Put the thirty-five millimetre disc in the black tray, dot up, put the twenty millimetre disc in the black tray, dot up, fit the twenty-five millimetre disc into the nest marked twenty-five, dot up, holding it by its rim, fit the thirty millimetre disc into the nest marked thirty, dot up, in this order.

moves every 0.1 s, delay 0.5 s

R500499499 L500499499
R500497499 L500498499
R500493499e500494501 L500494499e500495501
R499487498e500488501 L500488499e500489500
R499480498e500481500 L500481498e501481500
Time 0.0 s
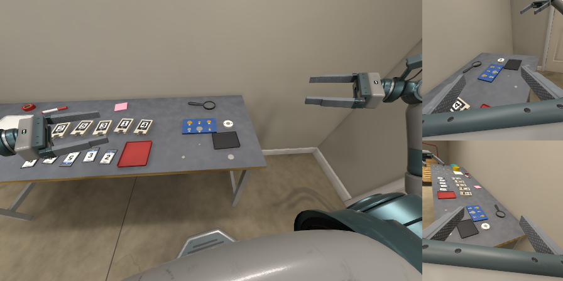C550 R589569369415525546546493589128e650605272 L411583335578526557559503419128e359618230

R499474498e500475500 L500474498e500475501
R500468499e501470502 L499468498e499471502
R500465499e502467502 L499465499e498469503
R500466499e501468502 L499467499e498469502
R500469499e501470501 L500469499e499470501
R500470498e500471501 L500470499e500471501
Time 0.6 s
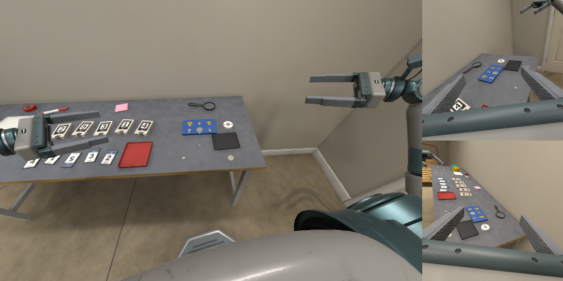C550 R589568369415525546546493589128e650604272 L411583335578526557559503419128e359617230

R500470498e500471501 L500470499e500471501
R500471498e500471500 L500471499e501472501
R500471499e500471500 L500471498e501472501
R499470499e500471501 L500470498e500472501
R499471499e500471501 L499471498e500472501
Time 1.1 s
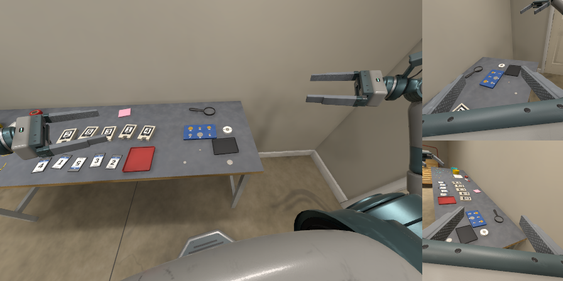C550 R589567369415526546546493589128e650603272 L411582335578526557559503419128e358616230

R499470499e500471501 L499471499e500472501
R500471498e500471500 L499471499e500472501
R500471498e500471500 L500471499e500472501
R500472498e500472500 L500472499e500472500
R500471499e500472501 L500472498e500472500
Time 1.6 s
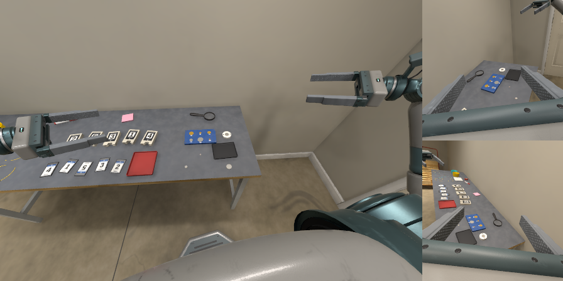C550 R589567369415525546546493589128e650603273 L411581335578526557559503419128e358616230

R500471499e500472501 L500471498e500472501
R500471499e500472501 L500472498e501473501
R500472498e500472500 L500472499e501473501
R500474498e499474499 L500475499e502474500
R499479498e498478498 L499480499e503478499
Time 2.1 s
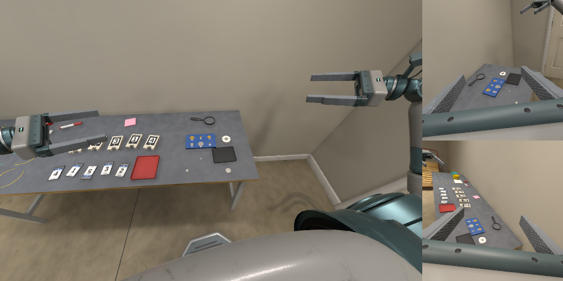C550 R589567369415526546546493589128e650603272 L411581335578526557559503419128e358616230

R499486499e498485499 L499487498e502485499
hold
hold
L500498499
R500498498
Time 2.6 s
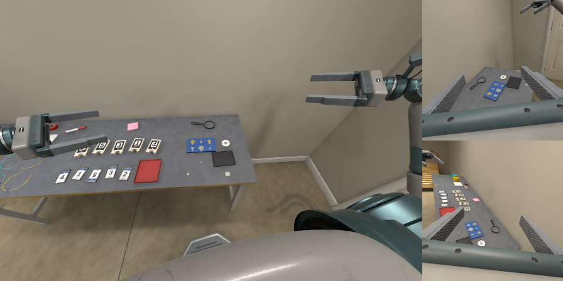C550 R589567369415526546546493589128e650604272 L411582335578526557559503419128e358616230

hold
hold
R494505499500500500460
R487513501500500500460
R476525504500500500460
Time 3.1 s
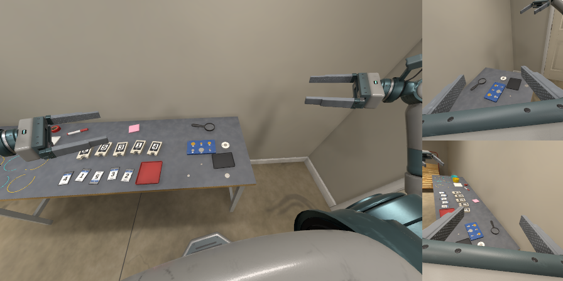C550 R589569369415525546546493589128e650605272 L411583335578526557559503419128e359618229

R468535505500500500460
R461543507500500500460
R457548507500500500470
R454551507
R453552507
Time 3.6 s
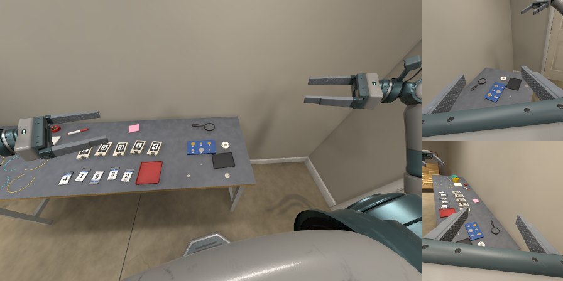C550 R587570369415526546546493589095e649606272 L411583335578526557559503419128e359618230

R453553507
R453553508
R453553508e471531503
R453553508
R453553508499501499500
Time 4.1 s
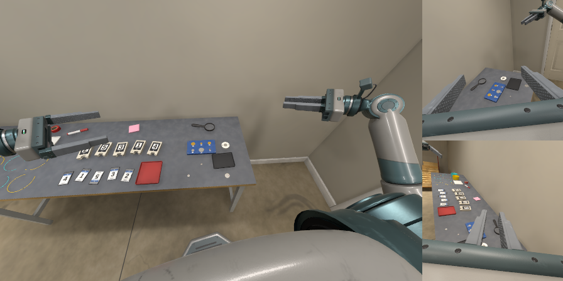C550 R571589372415526546546493589027e642617270 L411583335578526557559503419128e359618229

R453554508498501496500
R453553509494502492500
R452554509491503487500e480509527
R452553510488504483500e477508536
R452554509487505481500
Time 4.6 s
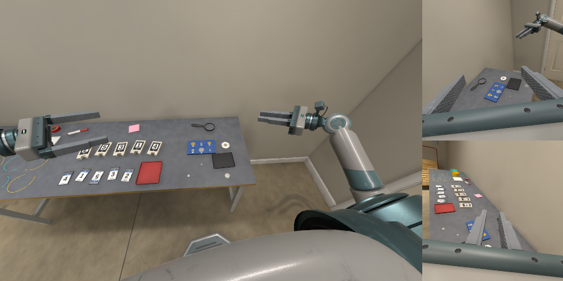C550 R552610376415525546546493589027e632628271 L411583335578526557559503419128e359618229

R453553510486505480500
R453554510486505480500
R453554510486505480500e440519542
R453554510486506481500e420527535
R453553510486506481500e402532528
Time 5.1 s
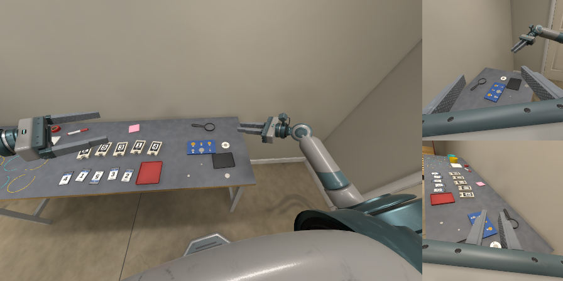C550 R533632380421541545548495588027e622634280 L411583335578526557559503419128e359618229

R453553510486505481500e391529522
R452553509486505480500e387522518
R453553509486505480500e387512515
R455551507486505481500e397503514
R460547507488504483500e407496512
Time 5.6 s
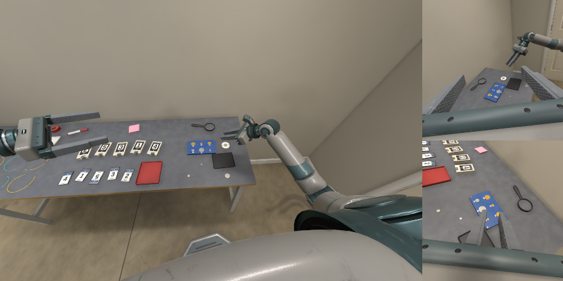C550 R514654384438568540553499585027e598642294 L411583335578526557559503419128e359618229

R468538504490503486500e430492511
R477528503493502490500
R487516501496502494500
R495508500
hold
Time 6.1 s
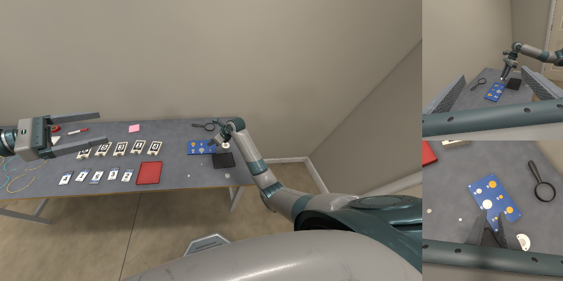C550 R496675388460587528558500581027e557647300 L411583335578526557559503419128e360618229

R501500499500500499500
hold
hold
hold
hold
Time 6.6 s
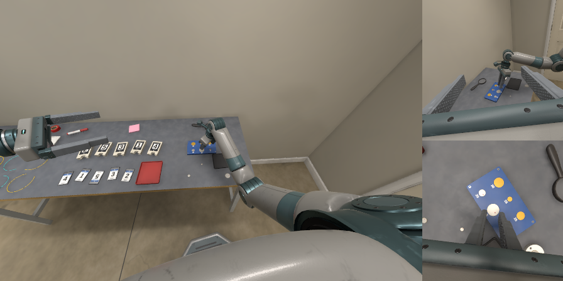C550 R488684389471593522560500580027e545645302 L412583335578526557559503419128e360618229

hold
R503499499
hold
hold
hold
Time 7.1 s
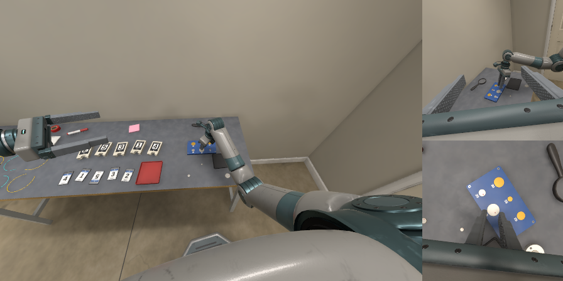C550 R488685389472594521560500580027e545645302 L412583335578526557559503419128e360618229

hold
R496503503497500497500
R490507507494500493500
R484511512491500489500
R482514514490500486500
R482517514489500485500
R484518512489501485500
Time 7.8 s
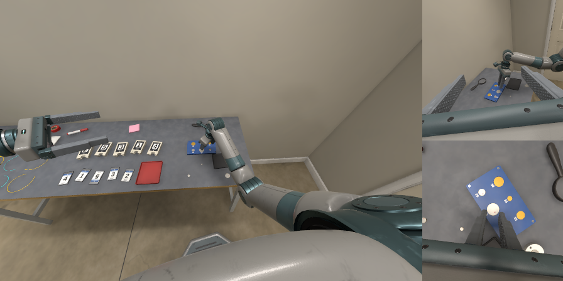C550 R488685390472594521560500580027e545645303 L412583335578526557559503419128e360618229

R489518508490500487500
R494516504492500489500
R499514501495500493500
R501512499
R504508498
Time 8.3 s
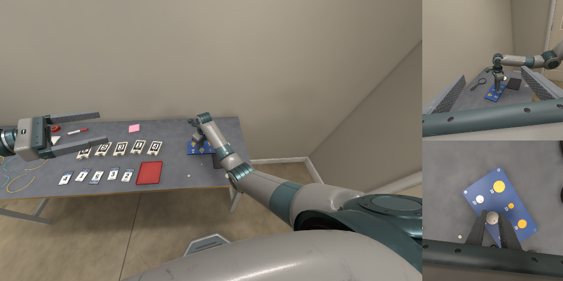C550 R481691395489599507560501580027e532632316 L412583335578526557559503419128e360618229

R505504496
R507503494500500500500
R509503493
R511503492
R512503491
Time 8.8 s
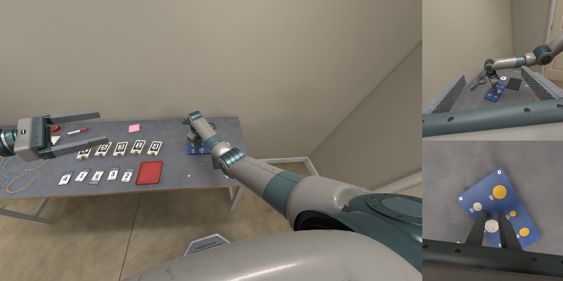C550 R480697396500600500561500580027e525623323 L412583335578526557559503419128e360618229

R512503490
R512503488
R513503488
R513503487
R515503486
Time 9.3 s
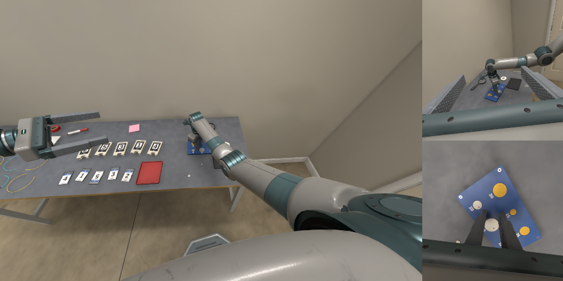C550 R482697395499600501561500579029e527626321 L412583335578526557559503419128e360618229

R513503487
R507502492
R500500498
R498493499498500499490
R498487500499500499500
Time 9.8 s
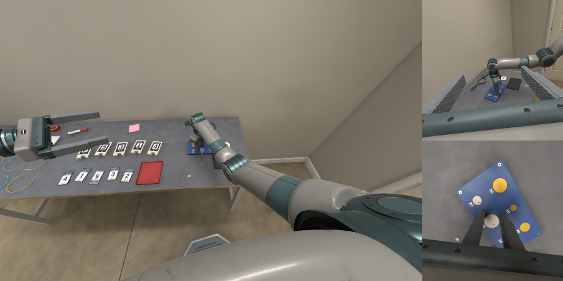C550 R484697393498600502561500580034e530629319 L412583334578526557559503419128e360618228

R498486500
hold
R501495499
hold
hold
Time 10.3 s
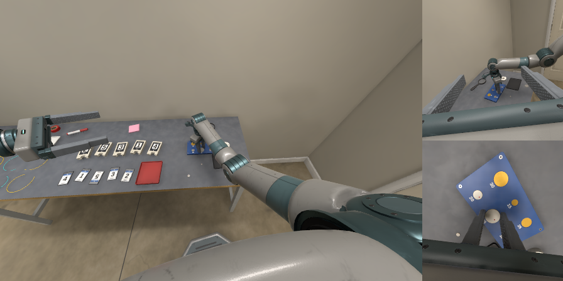C550 R485696392500600500561500579034e529629319 L412583335578526557559503419128e360618229

hold
hold
hold
R506494497501501501500e507503499
R512490494502502502500e514510494
R524489488503504503500
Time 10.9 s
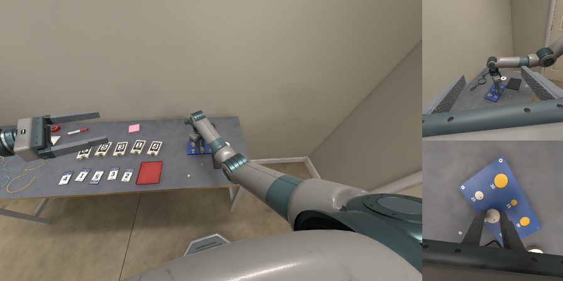C550 R484693393500600500561500579034e529628320 L412583335578526557559503419128e360618229

R536492483504505505500
R546495478505506506500
R553498475505507506500e537536460
R556499473505507506500e532534455
R557500473505508506500
R558500473506508506500
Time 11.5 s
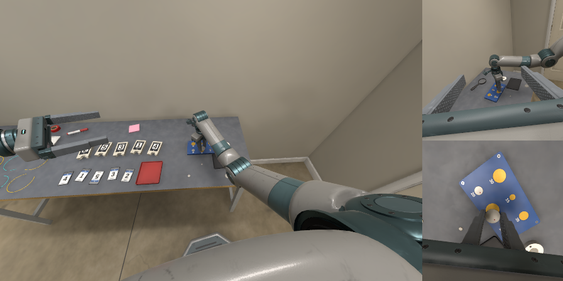C550 R490691390497600503563499577034e535634315 L412583335578526557559503419128e360618229

R558501473506508505500
R553505475505507505500
R546511478505506505500
R532516485504505504500e515512467
R519518491503504503500e500508474
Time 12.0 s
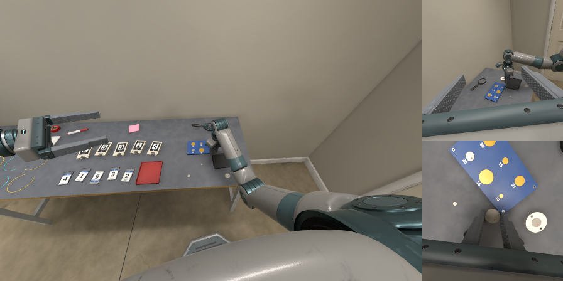C550 R510690381489599512571500571034e549648298 L412583335578526557559503419128e360618229

R508516496e492505484
R503512498
R502508500
R502505499501500500510
R502502499501500500509
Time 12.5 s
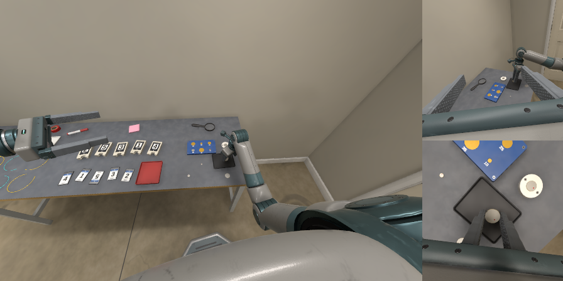C550 R525694374484597519576500565034e559654284 L411583335578526557559503419128e359618229

hold
R501500499500500500500
hold
hold
hold
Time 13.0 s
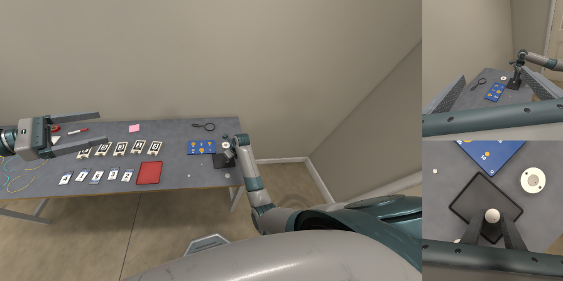C550 R527698373483597520577500564044e557655280 L411583335578526557559503419128e360618229

R501500500
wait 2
R500490500500499501500
R497481501501497501500
R485471505502495502500
R470469509502493502473
R452476515502492502500e476490526
R439485520502491502500e470488529
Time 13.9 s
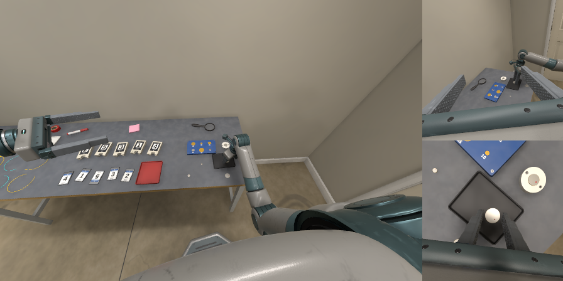C550 R527698373483597520577500564043e557655280 L411583335578526557559503419128e359618229

R432494523502490503500e466486529
R429497524502490503500e464484528
R428498523503490503500e463482528
R429498522503490503500e464480527
R433498521503490503500e466479526
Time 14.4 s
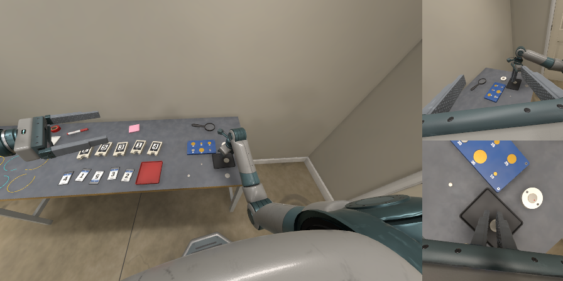C550 R514688377479596520571500571016e551653287 L411583335578526557559503419128e359618229

R439498520503491503500e468479525
R451498516502493503500e474482521
R463498512502495502500
R479498507
R489498503501498501500
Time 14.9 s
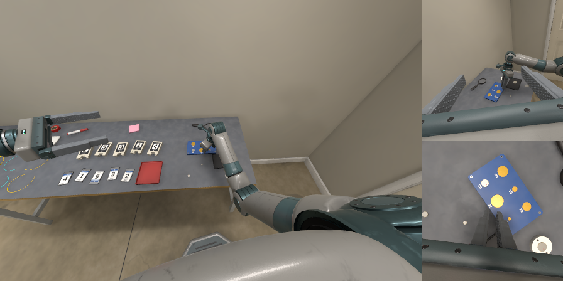C550 R486688386473594520560500580016e537646297 L412583335578526557559503419128e360618229

R497498500
hold
hold
hold
R498502502498500496500
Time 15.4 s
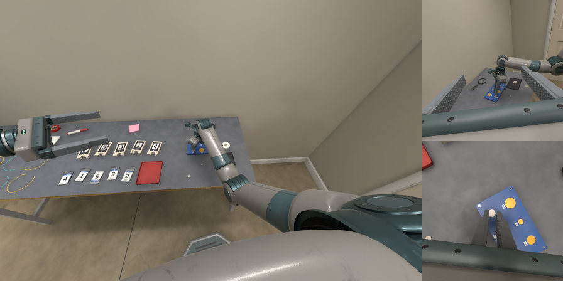C550 R472688391470593519554500584016e530641303 L412583335578526557559503419128e360618229

R494505504495500492500
R491508506492500488500
R490510507490500485500
R491513506490500484500
R492513504490500484500
R496513502491500486500
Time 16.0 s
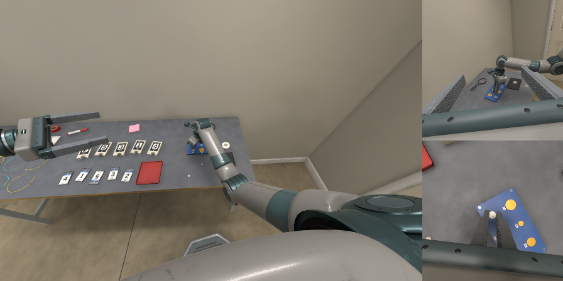C550 R470689392472594518554500584016e528639305 L412583335578526557559503419128e360618229

R499511500492500488500
R502510499495500492500
R502509498
R504506497
R506503496
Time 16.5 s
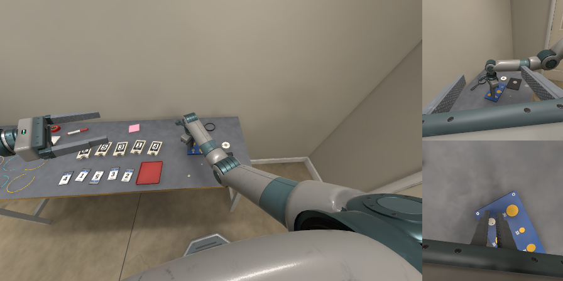C550 R466694394493600504554500584016e517623318 L412583335578526557559503419128e360618229

R508503495
R510503494
R510503493
R511503493
R511503492
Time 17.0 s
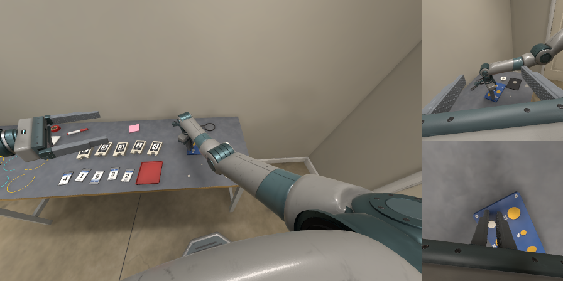C550 R466697394500600500554500584016e513616324 L412583335578526557559503419128e360618229

R512503491
R512503491
R511503492
R505502495
R500500499499500499494
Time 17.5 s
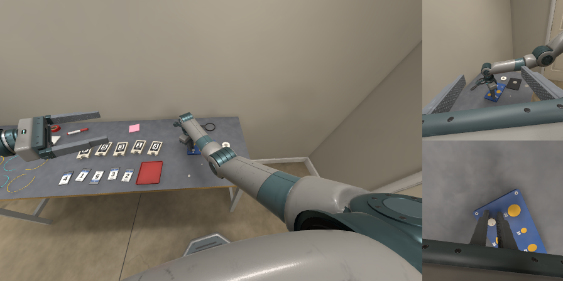C550 R468697393499600501554500584019e516620321 L412583335578526557559503419128e360618229

R498494500
R498487500
R498486500
R500489500
hold
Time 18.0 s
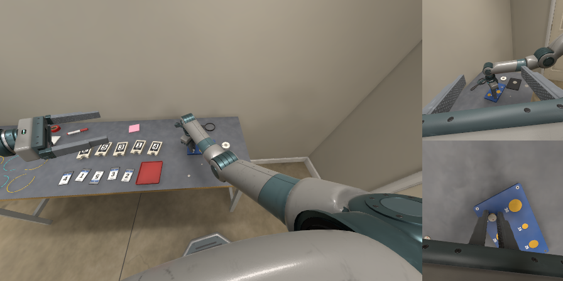C550 R470697392499600501554500584020e517623319 L412583335578526557559503419128e360618229

hold
hold
hold
R506494498501501501500
R514489495502503502500
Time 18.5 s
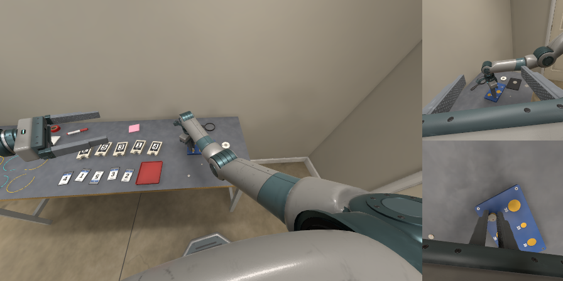C550 R469694392500600500554500584019e516621320 L412583335578526557559503419128e360618229

R528488490503505504500
R542491485504506505500e535540474
R555495481504507506500e544545467
R562498478505508506500e548544464
R565499477505508506500
R566499476505508506500
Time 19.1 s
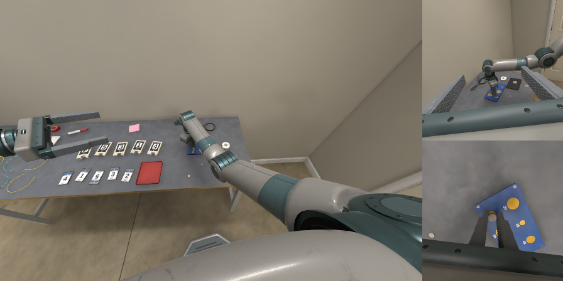C550 R472691391498600502556500583019e519626317 L412583335578526557559503419128e360618229

R567499476505509506500
R566501476505509506500
R562506478505508506500e541524460
R554512482505507505500e537520464
R539517487504506504500e527514471
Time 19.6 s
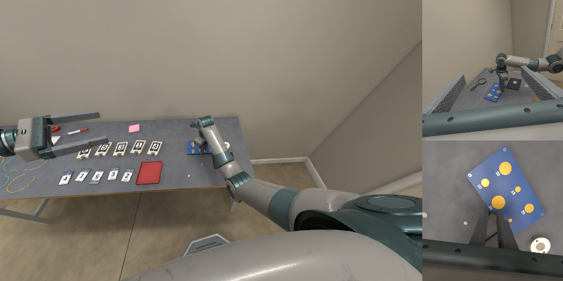C550 R492690385491599509563499578019e533640306 L412583335578526557558503419128e360618229

R523519492503505504500
R510517496
R504513498
R501508499
R501504500500500500510
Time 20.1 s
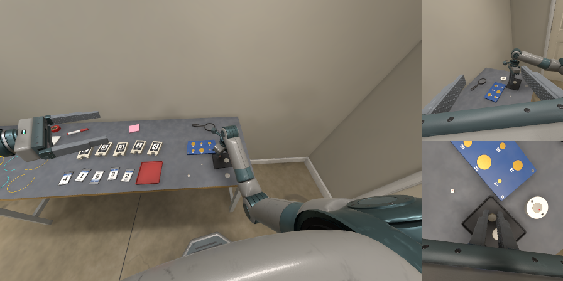C550 R515692377484597517571500570019e549652289 L412583335578526557559503419128e359618229

R502502499500500500509
R502501499
hold
hold
hold
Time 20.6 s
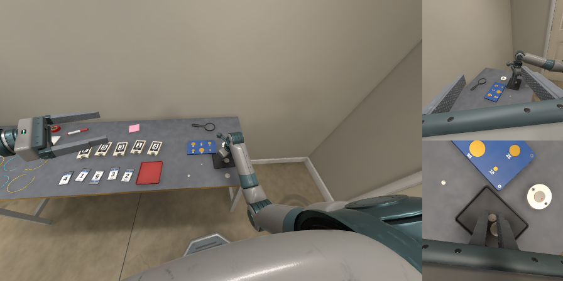C550 R519698376482596520574500568021e553654283 L411583335578526557559503419128e360618229

R502489500501501500500
R503477504502502501500
R507467520503504502500
R513466537503505503492e502488533
R519475554504506503500e505483544
R523486562504506503500e508481547
R521494557503505503500
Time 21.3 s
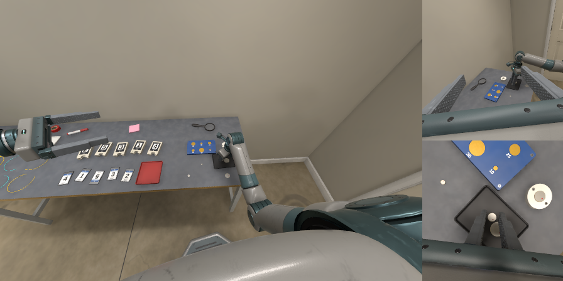C550 R519697376482596520574500567028e553654283 L411583335578526557559503419128e360618229

R517496545503504503500
R510497527
hold
hold
hold
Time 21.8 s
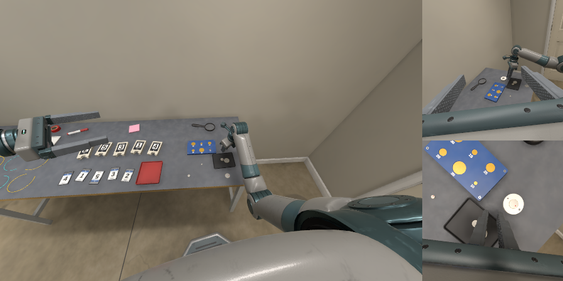C550 R524688393480595525578500562020e555649298 L411583335578526557559503419128e360618229

R502500500
hold
R500501502498500498500
R497503505495500496500
R494506508491500493500
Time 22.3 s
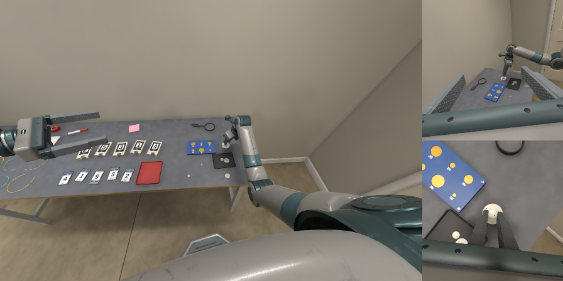C550 R527687402479594528580500560020e555646302 L411583335578526557559503419128e359618229

R492509511488500491500
R492511511486500489500
R493513510485500489500
R495513507486500489500
R498513504488500491500
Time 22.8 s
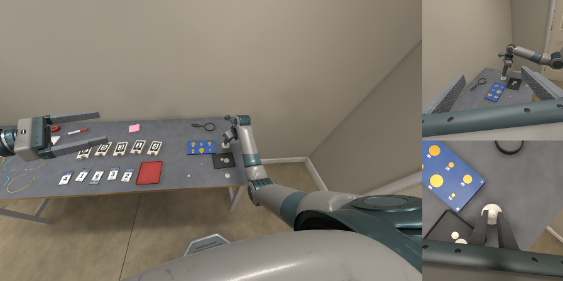C550 R527687402480595526580500560020e554645304 L411583335578526557559503419128e359618229

R500512501491500493500
R501511499
R502509498
R504505496
R505504494
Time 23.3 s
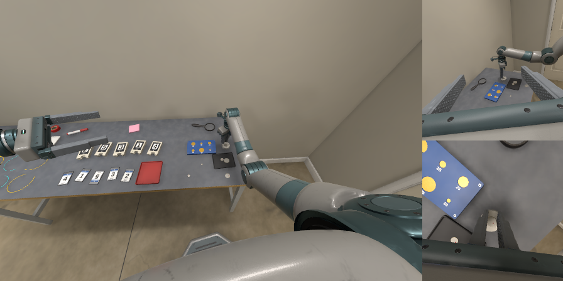C550 R524693407495600506580500560020e547632321 L411583335578526557559503419128e360618229

R507504492
R508504490
R509504490
R509504489
R509504489499500499496
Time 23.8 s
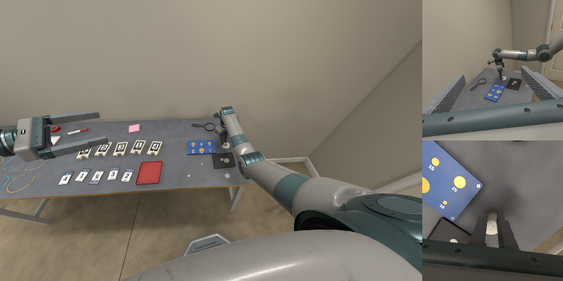C550 R524696407500600501580500560020e545629324 L412583335578526557559503419128e360618229

R509504488
R510504487
R509503489498500499494
R505502494
R502498498
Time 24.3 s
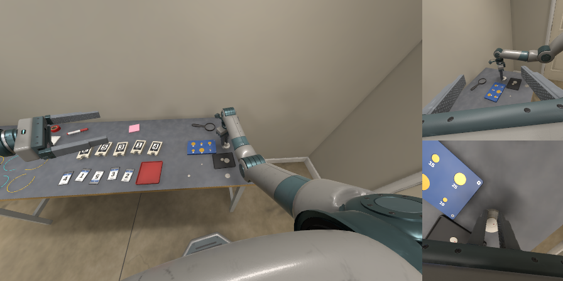C550 R525696405499600501580500560023e547632321 L412583335578526557559503419128e360618229

R501490500
R501487500
R501487500
hold
L501499499
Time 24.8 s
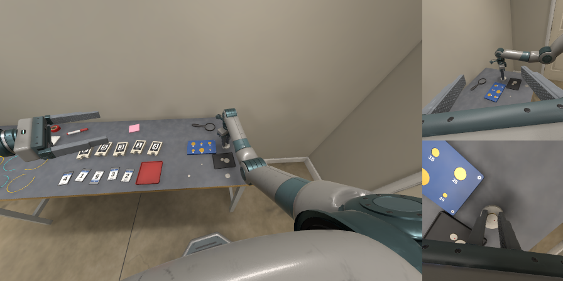C550 R527696404499600501580500560024e547633320 L412583335578526557558503419128e360618229

hold
hold
hold
hold
R492496501502499501500e499497503
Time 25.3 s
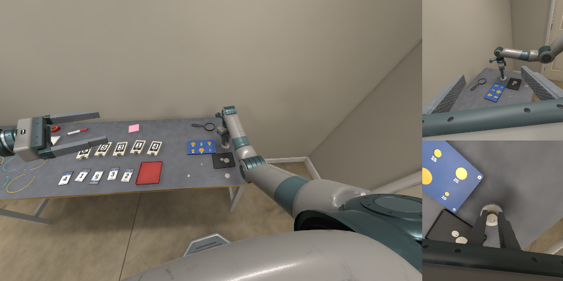C550 R526692404500600500580500560024e546632321 L411583335578526557559503419128e359618229

R481494503503497503500
R462493508505494505500
R447495511507492506500
R436498513508491507500
R435502512508491507500
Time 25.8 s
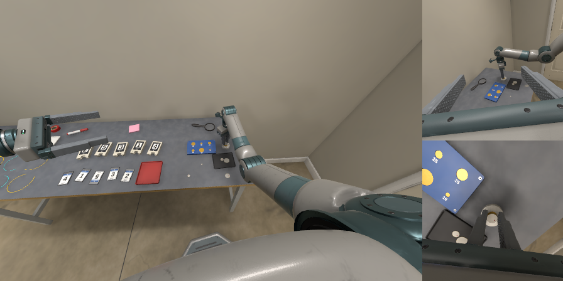C550 R526692404500600500580500560024e546632321 L411583335578526557559503419128e359618229

R448508510507492507500
R465513506506494506500
R483515502504496504500
R496512498
R502507496
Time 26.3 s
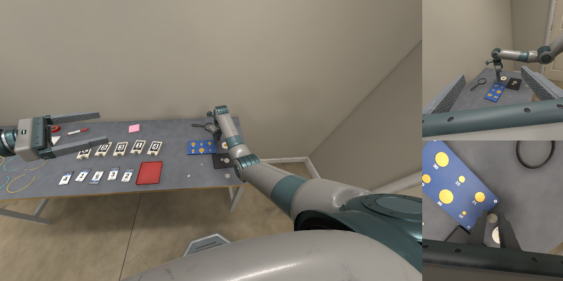C550 R506691408492599508573500568024e538630322 L412583335578526557559503419128e360618229

R504502495
hold
hold
L501499499
hold
